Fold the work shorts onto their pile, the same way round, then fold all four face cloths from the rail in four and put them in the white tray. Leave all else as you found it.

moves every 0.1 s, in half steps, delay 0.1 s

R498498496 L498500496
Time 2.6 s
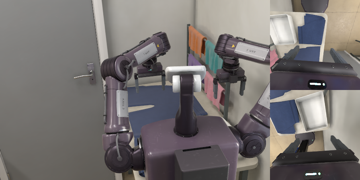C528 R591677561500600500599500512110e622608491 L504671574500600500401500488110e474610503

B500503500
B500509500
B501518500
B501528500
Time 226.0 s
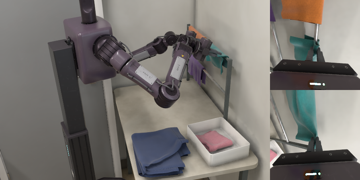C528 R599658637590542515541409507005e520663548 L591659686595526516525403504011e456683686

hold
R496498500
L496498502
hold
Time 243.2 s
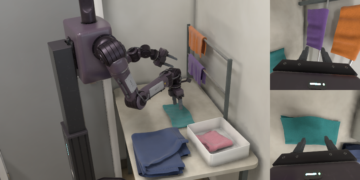C528 R546749660508600496531493405066e485690591 L548701718585549520548413511043e414693694

R501524506506516508500
R502528504505512506500
R502534504505508504500 L499498498
R501538502502508504500
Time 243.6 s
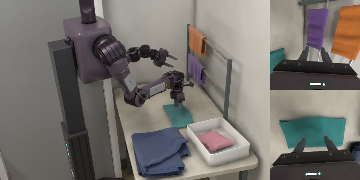C528 R547756661502600499522499402066e484689596 L548701718585550520548413511043e414693694

R498538501501506502500e512492510
R497532499503504501500e511494503
R501522497e509496504
R501512497
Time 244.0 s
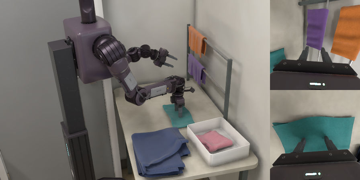C528 R547763662501600500518500402066e486688597 L548701718585549520548413511043e414693694

R499508498
R499508498
R499508498
hold
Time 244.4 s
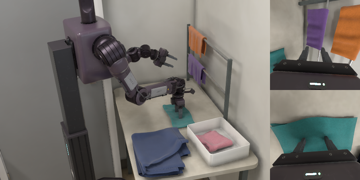C528 R547764662501600500519500402066e486688597 L548701718585549520548413511043e414693694

R498506496
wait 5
L501498497
hold
hold
hold
R498506496500500500490
R498506496500500500490
R498506496500500500490
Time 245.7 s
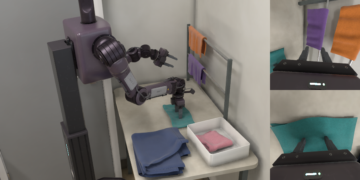C528 R547764662501600500518500402066e486688597 L548701717585549520548413511043e415693694

hold
R496506497500500500490
R496506497500500500490
R498506496500500500490
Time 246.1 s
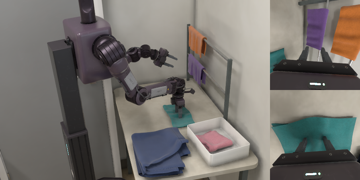C528 R547764662501600500518500402057e486688597 L548701717585549520548413511043e415693694

R498506496500500500490
R497506495498500501490
R497506495498500501490
R495506496500500500490
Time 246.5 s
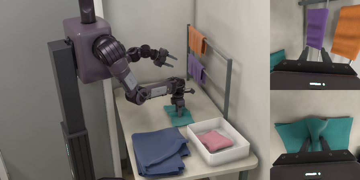C528 R547764662501600500518500402035e486688598 L548701718585549520548413511043e415693694

R495506496500500500490
R497508495500500500490
R497506495501500502490
R497506495499500503490
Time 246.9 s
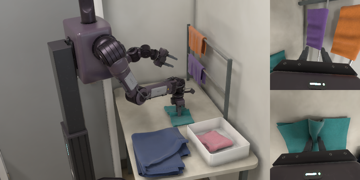C528 R547764662501600500518500402018e486688597 L548700717585549520548413511043e415693694

R495508496498500501491
R496506497500500500493
R495506496500500500494
R495508496500500500494
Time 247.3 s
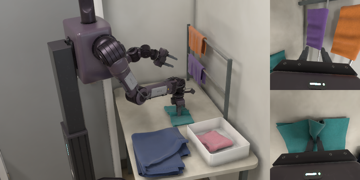C528 R547764662501600500518500402011e486688597 L548701717585549520548413511043e415693694

R496508497500500500494
hold
R495508496500500500495
R495508496501500502495 L499500498
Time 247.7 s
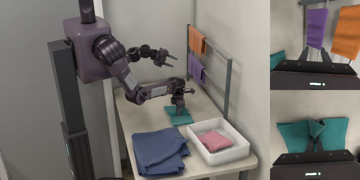C528 R547764662501600500518500402009e486688597 L548700717585549520548413511043e415693694

R496508497501500502495
hold
R495502496
R495492496
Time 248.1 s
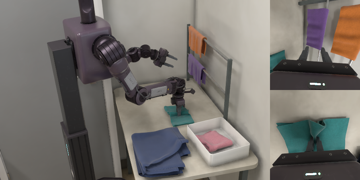C528 R547764662501600501518500402009e486688597 L548701717585549520548413511043e415693694

R496482497
R496472497
R496466497
R498464496
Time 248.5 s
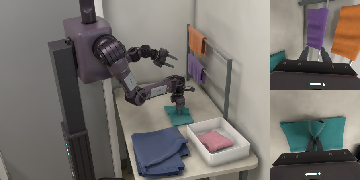C528 R547759662501600501518501402008e485689596 L548701718585550520548413511043e414693694

R499462498
R499460498
R499456498
R498452496
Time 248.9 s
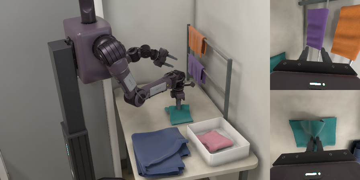C528 R547750662501600501518501402008e484689595 L548701718585550520548413511043e414693694

R502448495498498501500
R506446490
R513444486500498500500
R516448483
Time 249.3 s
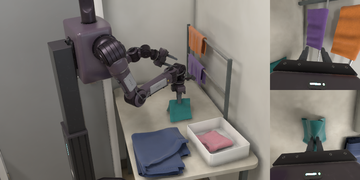C528 R549738660500600500519500402008e485689595 L548701718585549520548413511043e414693694

R518456479
R519470476500498500500
R519480476
R520484474499498498500
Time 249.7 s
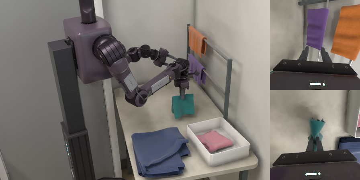C528 R553731656500600501520501402008e486689594 L548701717585549520548413511043e414693694

R523488470
R525490466500496500500
R527490465
R526492464500498500500
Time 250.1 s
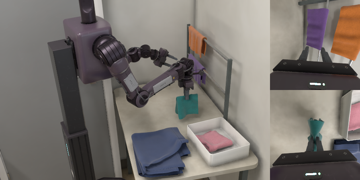C528 R559729649501600500522500403008e488689593 L548701717585549520548413511043e414693694

R526494464
R526494464499498498500
R524496465497496499500
R499498498500500500500
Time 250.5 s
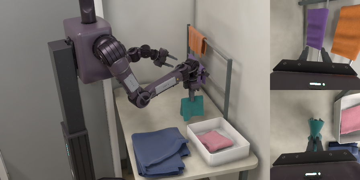C528 R565728641501600500524500403008e490688591 L548701717585549520548413511043e414693694

hold
hold
hold
hold
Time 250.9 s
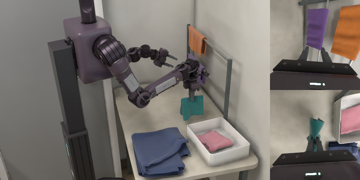C528 R564728643501600500523500403008e489688592 L548701718585549520548413511043e414693694

hold
hold
hold
hold
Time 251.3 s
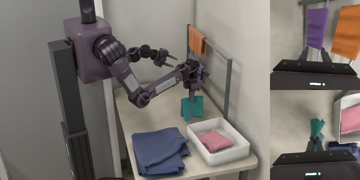C528 R564728643501600500523500403008e489688592 L549701717585550520548413511043e414693694

hold
hold
hold
hold
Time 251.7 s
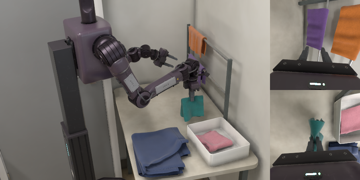C528 R564728643501600500523500403008e489688592 L549701717585549520548413511043e414693694

hold
hold
hold
hold
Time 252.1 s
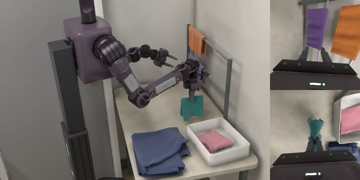C528 R564728643501600500523500403008e489688592 L549701717585549520548413511043e414693694

hold
hold
hold
hold
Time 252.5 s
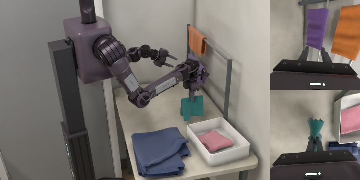C528 R564728643501600500523500403008e489688592 L549701717585549520548413511043e414693694

hold
hold
hold
hold
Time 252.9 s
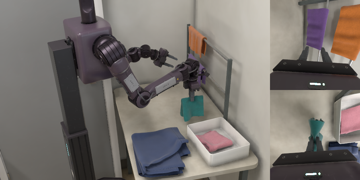C528 R564728643501600500523500403008e489688592 L549701717585549520548413511043e414693694

hold
hold
hold
hold
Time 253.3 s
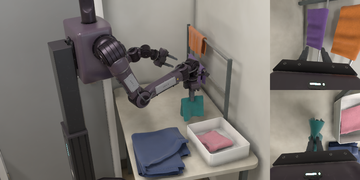C528 R564728643501600500523500403008e489688592 L549701717585549520548413511043e414693694

hold
hold
hold
hold
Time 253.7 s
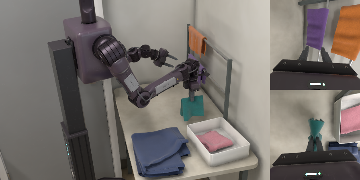C528 R564728643501600500523500403008e489688592 L549701717585549520548413511043e414693694

R503498492501500497500
R508500485502500495500
R512500480501498493500
R514500479501498493500
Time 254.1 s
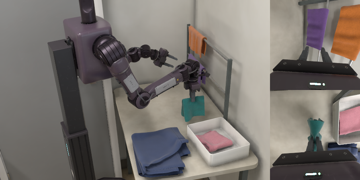C528 R565728641504600501524500403008e489689590 L548701717585549520548413511043e414693694

R514500479501500493500
R513500477500500491500
R514502475502500490500
R515502472503498492500
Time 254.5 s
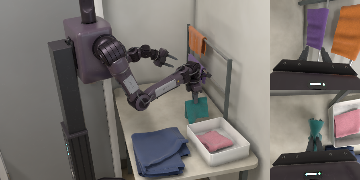C528 R569729636510599502523499403008e488690586 L549701717585550520548413511043e414693694

R514502470504498495500
R513502468504498498500
R512504467504498498500
R513504464506498499500
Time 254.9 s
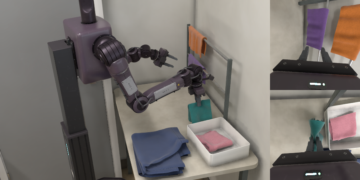C528 R572730629513599505525502403008e486691584 L549701717585550520548413511043e414693694

R513506464506498499500
R512506462504496498500
R513506459504496498500
R514508461506498499500
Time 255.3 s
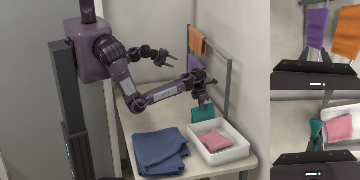C528 R576731621513599509527505404008e484692584 L549701717585549520548413511043e414693694

R512510462511498503500
R509512461513498507500
R509512461511498508500
R509514461511498508500
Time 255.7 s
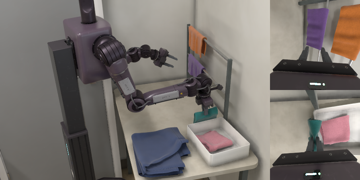C528 R579734612509598517528514405008e485691588 L549701717585550520548413511043e414693694

R509518461514500509500
R509518461514500509500
R509518461513498507500
R508520464513498507500
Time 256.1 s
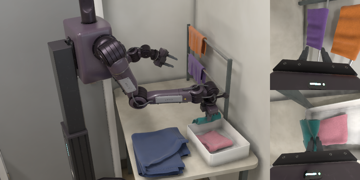C528 R581739604502596527527526407008e489688592 L549701717585549520548413511043e414693694

R506520465513500507500
R506518465513500507500
R507518467513498507500
R507518469514498509500
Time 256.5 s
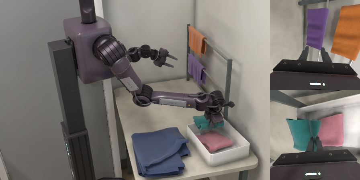C528 R583744597496593536527536410008e496686591 L549701717585549520548413511043e414693694

R507518471514498509500
R507518474514498509500
R505518475513500507500
R505516475513500507500
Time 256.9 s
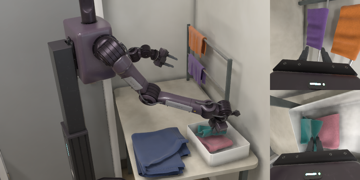C528 R585748591490589545525546415008e504682586 L549701717585550520548413511043e414693694

R503514476513500507500
R504512478510500506500
R503512480509498504500
R503510480506500503500
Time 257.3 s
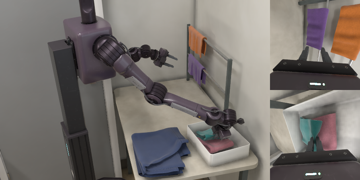C528 R587752586485584552523554419008e511678579 L549701717585550520548413511043e414693694

R502508483506500503500
R501506486506500503500
hold
R496498497
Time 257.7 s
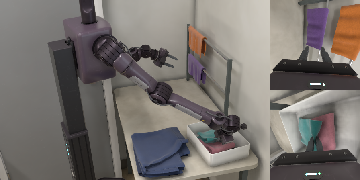C528 R588754582484582555522557421008e515675573 L549701717585550520548413511043e414693694

hold
hold
hold
hold
R495496503
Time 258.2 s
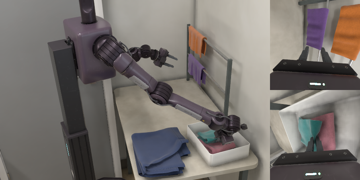C528 R588754582484582555522557421008e515675573 L549701717585550520548413511043e414693694

hold
hold
hold
R496496500502500499526
hold
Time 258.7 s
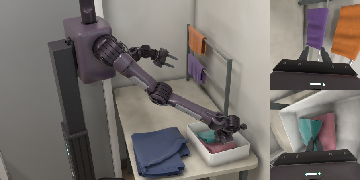C528 R587754582484582555522557421008e515675573 L549701717585550520548413511043e414693694

hold
hold
hold
hold
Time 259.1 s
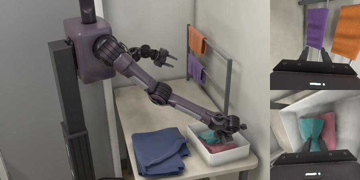C528 R587754582484582555522558421034e515675573 L549701717585550520548413511043e414693694

hold
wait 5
Re505496506
R497496499497500499500
R497492495493500499500
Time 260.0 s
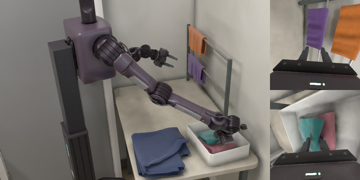C528 R587754582484582555522558421034e515675575 L549701717585549520548413511043e414693694

R499492489490500498500
R499488485489500497500
R500486482486500496500
R500484479486498494500
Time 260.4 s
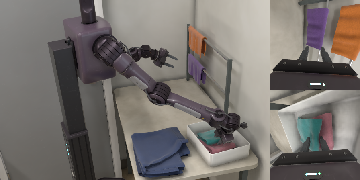C528 R588752579486586549523551417034e512677577 L549701717585550520548413511043e414693694

R500484475484500495500
R500482470482500496500
R502478474481500494500
R500474482483500493500
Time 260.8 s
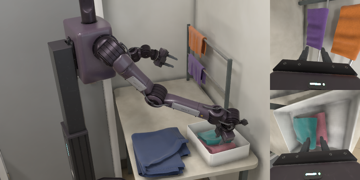C528 R589748573489592537525539411034e508680577 L549701717585550520548413511043e414693694

R498468492482500491500
R495462498481502490500
R492458502483502489500
R491458505483500489500
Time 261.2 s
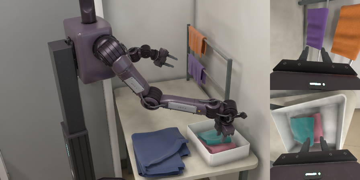C528 R589741572496597524526524406034e501685579 L549701717585550520548413511043e414693694

R498498501500500500500
hold
hold
R497498499
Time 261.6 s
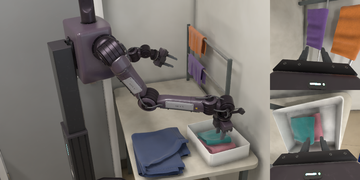C528 R589740572497597522526522406034e501685579 L549701717585550520548413511043e414693694

hold
R496496500500500500509
R496494502498498496500 L497496504
R495490503498494492500 L501492506
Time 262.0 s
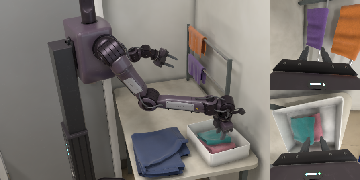C528 R588740572497597522526522406035e501685579 L549701717585549520548413511043e414693694

R492486506496492488500 L502488508501498497500
R492484506495492487500 L501488511
R490482507497490486500 L499486512499498498500
R489482510496490484500 L500484513499496498500
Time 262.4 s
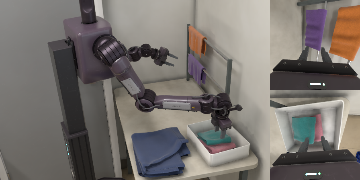C528 R587737573505598519534517407043e495688581 L549698719585548521547413512043e416693695

R490480512495490482500 L503482514
R490480512495488482500 L503480514502498499500
R491478514495488482500 L503480514501496497500
R489476517495488482500 L504480516501496497500
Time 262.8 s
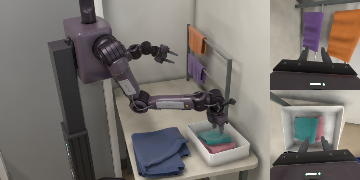C528 R586733575516597517543508410043e487691583 L551695722585548523546412512043e418693696

R490474519492486481500 L504478516501498497500
R490474519492486481500 L503478519501496497500
R489472522492486481500 L505480518501496497500
R486470525491486482500 L505478518501496497500
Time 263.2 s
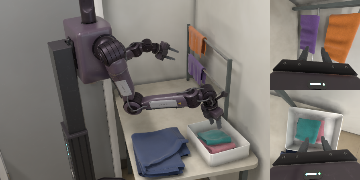C528 R584728580528595514553497415043e479693584 L552690726585546526544411513043e420692697

R486466530486484482500 L505476518501496497500
R486464534486484482500 L505476518501496497500
R486462541486484482500 L505476518503496496500
R484460547486482482500 L505476518
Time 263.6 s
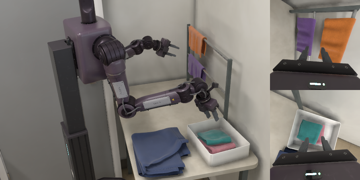C528 R581720587540591509561481423043e472695577 L554685730585544529542410514043e423691699

R483460550487482480500 L503476519501498497500
R483458554487482480500 L505476518501496497500e520498499
R481456558485482481500 L504476516501496497500e521498500
R482456561485482481500 L504476516501496497500
